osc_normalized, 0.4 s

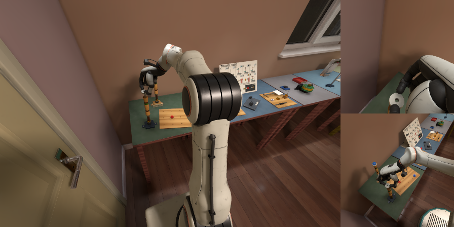R 712 52 298, -8 36 -93, 98 21 0, 16, tips 25 40 155, 25 90 156, 9 64 89, -14 60 80, -31 59 73. Camera 20 128 738, 70 -25 -67, -34 -94 0

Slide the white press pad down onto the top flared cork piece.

[-0.005, -0.013, -0.031, 0.000, 0.000, 0.000, 1.00, 0.000, 0.000, 0.000, 0.000, 0.000, 0.000, 0.000, 0.000, 0.000, 0.000, 0.000, 0.000, 0.000, 0.000, 0.000]
